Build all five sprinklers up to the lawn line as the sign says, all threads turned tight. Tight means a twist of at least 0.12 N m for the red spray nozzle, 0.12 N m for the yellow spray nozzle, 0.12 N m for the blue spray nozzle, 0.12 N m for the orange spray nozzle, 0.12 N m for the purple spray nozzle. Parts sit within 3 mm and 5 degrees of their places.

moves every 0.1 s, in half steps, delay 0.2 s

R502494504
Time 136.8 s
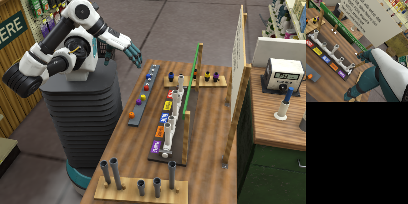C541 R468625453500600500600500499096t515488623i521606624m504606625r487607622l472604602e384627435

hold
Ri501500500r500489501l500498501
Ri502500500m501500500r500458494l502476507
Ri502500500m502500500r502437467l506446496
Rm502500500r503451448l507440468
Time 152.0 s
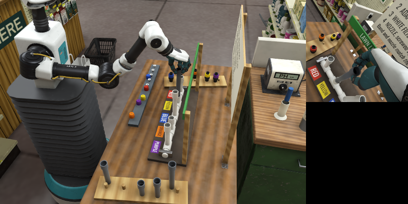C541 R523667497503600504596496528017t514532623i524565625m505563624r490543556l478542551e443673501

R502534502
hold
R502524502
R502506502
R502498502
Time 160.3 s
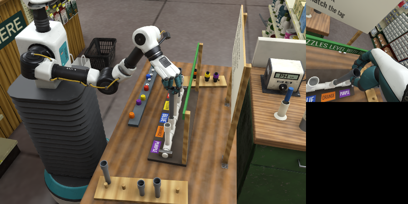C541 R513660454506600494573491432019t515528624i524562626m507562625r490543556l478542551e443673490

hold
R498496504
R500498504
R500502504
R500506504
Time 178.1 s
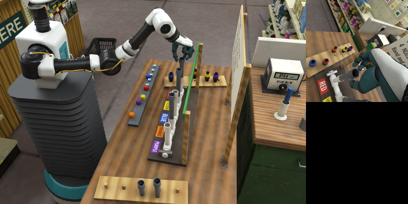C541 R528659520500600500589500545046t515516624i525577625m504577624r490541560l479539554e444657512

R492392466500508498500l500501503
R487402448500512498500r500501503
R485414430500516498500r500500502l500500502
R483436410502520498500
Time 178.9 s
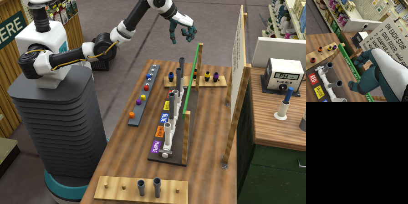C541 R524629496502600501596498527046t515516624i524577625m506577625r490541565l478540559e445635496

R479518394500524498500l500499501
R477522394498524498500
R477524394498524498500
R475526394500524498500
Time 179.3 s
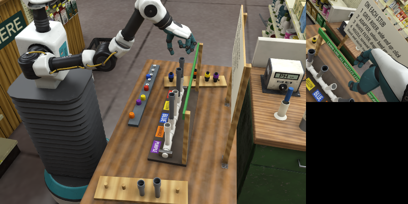C541 R521632473504600501599496510046t515516624i524577625m506577625r490540566l479539560e445643486

R473526396500524498500
R471528396500524498500
R469530398498522500500
R463532400498522500500
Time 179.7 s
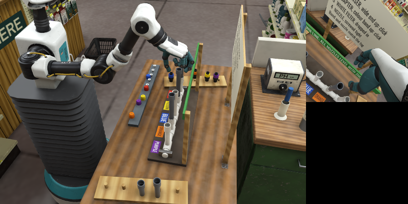C541 R516638451506600500600494493046t515516624i524577625m506577625r490540566l479539560e444651474

R459534403500520500500
R453538409500518500500
R447542413500516502500
R447550417500514504500
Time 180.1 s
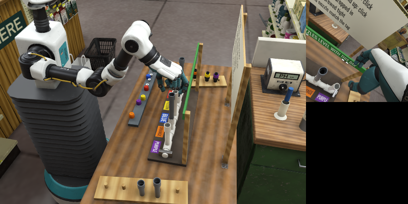C541 R510645430506600499597494478046t515516624i524577625m506577625r490540566l479539560e439658462

R451554415500516504500
R461562416500516502500
R469566416500516502500
R479570418502516502500
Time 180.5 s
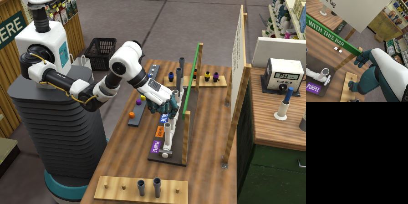C541 R499658409504600499594496466046t515516624i524577625m506577625r490540566l479539560e431668450

R485572420502518502500
R491576420500518502500
R493576422500518502500
R495574428500516502500
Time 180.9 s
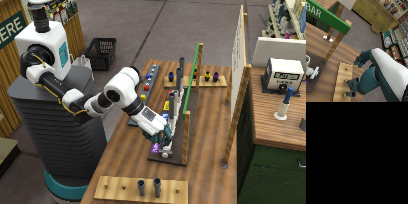C541 R496673392502600500589498455046t515516624i524577625m506577625r490540566l479539560e424673443

R495572436500514502500
R495558454498510502500
R496542472498508500500
R498520492
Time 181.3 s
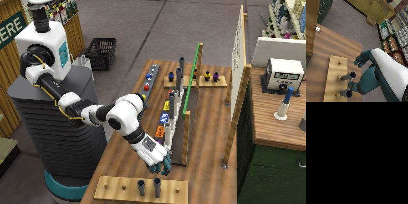C541 R496687379500600501585500447046t515516624i524577625m506577625r490540566l479539560e422673440

R498504500
hold
hold
hold
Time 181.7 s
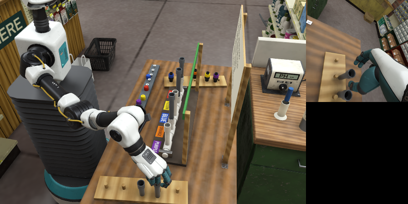C541 R496692377500600500584500445046t515516624i524577625m506577625r490540566l479539560e421674440

R500510504t500505500i500496500m500495500
R502522506
R500528506i500496500m500495500
R500520504t500503500i500496500m500495500
R498510502t500503500i500496500m500495500
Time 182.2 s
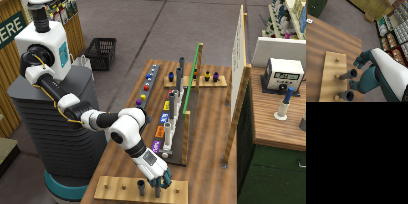C541 R496696377500600500584500445037t515520624i524573625m506572625r490540566l479539560e421676440

R496504504i500496500m500495500
R496500504t500503500i500496500m500495500
Rt500503500i500496500m500495500
Rt500503500i500496500m500495500
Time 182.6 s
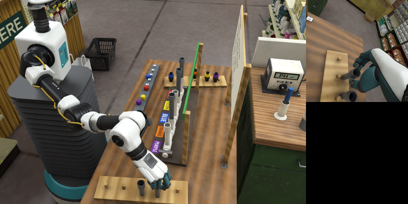C541 R496698377500600500584500445029t515523624i524568625m506566625r490540566l479539560e420678440

Rt500503500i500496500m500495500
Rt500501500i500496500m501500500
Rt500499500i500496500
Ri500496500
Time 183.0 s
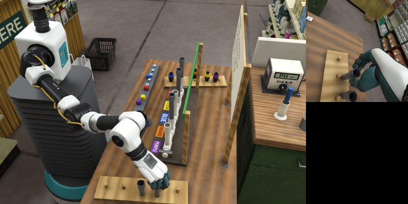C541 R496698377500600500584500445023t515525624i524563625m506562626r490540566l479539560e420678440

Rt500504500i500500499m500497499l500500499
Rt501511498i499499499m499495498r500500498l500501498
R498486502t501509499m499496499r500500497l501500497
R498470502i500497500l501501497
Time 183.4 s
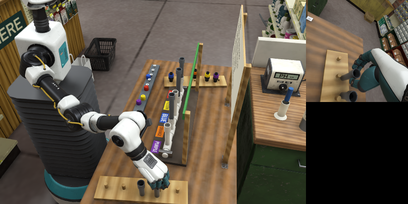C541 R496698377500600500584500445022t515525624i524562625m507562625r490540565l478539559e420678440

R498448506t500508498i500496499m500495498r500500497
R498430514500502500500t500509498r500500497l501500498
R500414526500508500500t500511498i499494499m500493498l500500498
R505406542500514500500r500500497l500500498
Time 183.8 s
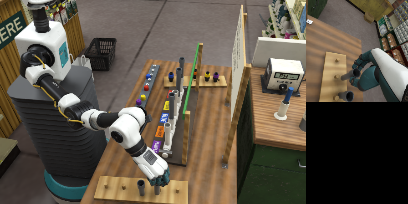C541 R496690378500600500583500445020t516526624i524562625m506562625r491540562l479540556e422673441

R509404558500518500500l500500498
R509404568500520500500t500512497i499494498m500493497r499501497l500501498
R509408572500518500500t500514496l500501498
R507412576500516500500t500515496i499493498m500492497
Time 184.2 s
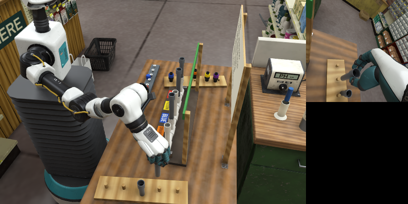C541 R498669389500600500575499434020t516526625i524561625m506561625r490540558l479540553e429667446

R511420584500514500500r500501499l500501499
R513432592500514500500l500501499
R519444598500514502500r500501499
R523454602500514502500
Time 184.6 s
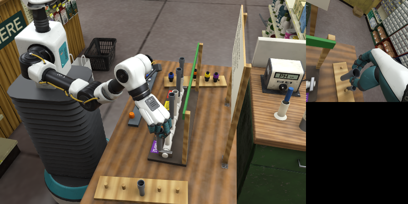C541 R500656404501600500569499428019t516526624i524561626m507561626r490541557l478542552e436661456

R525466598500512500500
R523486590500510500500r500502499
R519508574502508500500
R513534556502506500500
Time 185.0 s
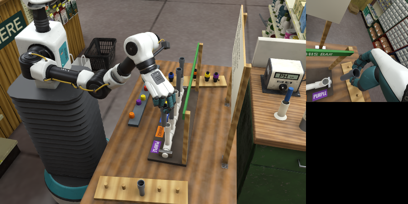C541 R506650425500600499562499421019t516526624i524561626m507561626r490543556l478542551e442658470

R506546534500504500500
R502548518
R500530508
R498512504
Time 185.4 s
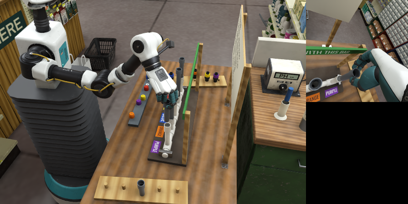C541 R507658431500600500560500420019t516526624i524561626m507561626r490543556l478542551e443666475

hold
hold
R498500502
R500502500498500498500
R500506500
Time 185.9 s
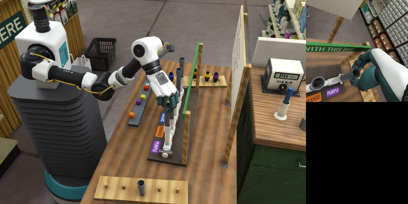C541 R507660432500600500560500420019t516526624i524561626m507561626r490543556l478542551e442668475

R498506502
R496506502498500500500
R498508502
R498510502
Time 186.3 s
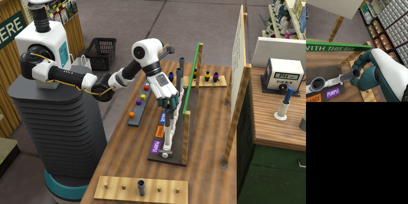C541 R508662431501600499560498420019t516526624i524561626m507561626r490543556l478542551e442670475

R498508504
R498506504
R498508502
R498508502
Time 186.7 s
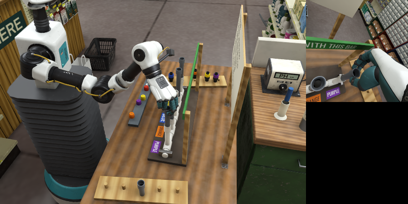C541 R508665431501600498560498420019t516526624i524561626m507561626r490543556l478542551e441672475

R498508502
R498510504
R498496502
hold
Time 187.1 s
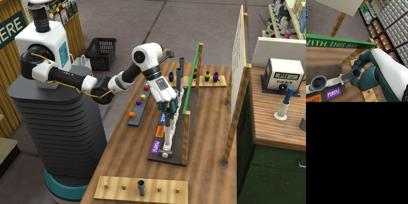C541 R508666431502600498560498420019t516527624i524561626m507561626r490543556l478542551e441674475

hold
hold
hold
hold
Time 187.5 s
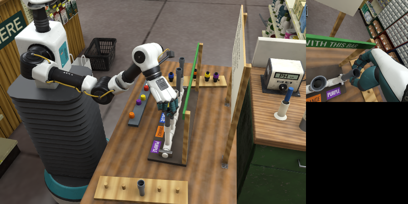C541 R508666431501600498560498420019t516527624i524561626m507561626r490543556l478542551e441673475

R498500504
R498504504t500524492i498489496m499488494r500499501
R498514504t502536485i497483493m498482491
R498524502t503537483i497482492m498481490
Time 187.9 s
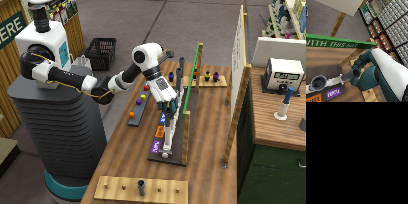C541 R508666431501600498560498420019t515527624i524561625m507561625r490543556l478542551e441673475

R500532502t504538483i497481492m499480490
R500540500m502480490r499501499
R500540500t505537484m504482492
hold
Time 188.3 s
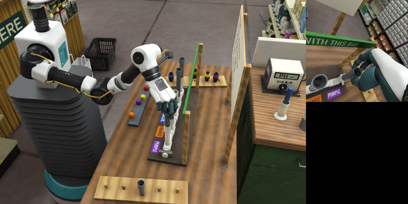C541 R507667431503600497560496420015t515529624i525561625m503559624r490543556l478542551e440675475

R506538504
hold
hold
R510516508
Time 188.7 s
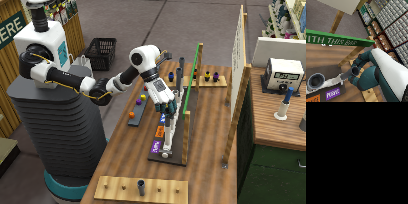C541 R506667430503600497559496419017t520528624i527562625m509559625r489543556l478542551e440676475

R508500508
R508496508
hold
R506498508
R506498508
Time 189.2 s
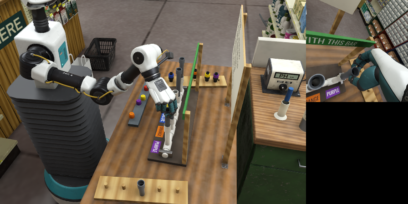C541 R507666430500600498559498419017t520528624i527562625m508559626r489543556l478542551e441674475

hold
R502496506t500520494i497490497m498491496
R494494504t501500500i500499500m500499500
R492494502t500498500i500502500m501502500
R490494502t500496500i500504500m501503500
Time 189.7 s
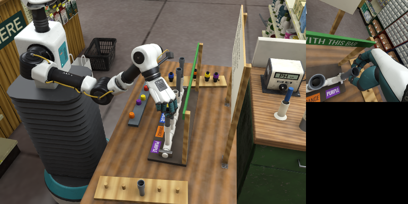C541 R507666431501600498560498420020t520527624i527563626m508560627r489543556l478542551e441674475

R492486502t499491500i499509500m500513499r500499502l500499501
R494474502t497487500i500515499m499520498r501496503l500500503
R490466494t496493500i497512499m498515498r500499505l500499503
R478468480i497505500m498505500r500499503l501498506
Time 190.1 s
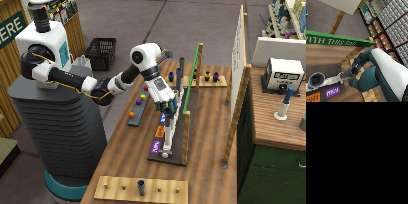C541 R506664431501600498560498420040t519518624i527573626m508573626r490541558l478541552e441673475

R461474458r500501505
R443480439t499501500i499498500
R435494423m500499500r500501503l500500502
R437512415m500499500r500500502
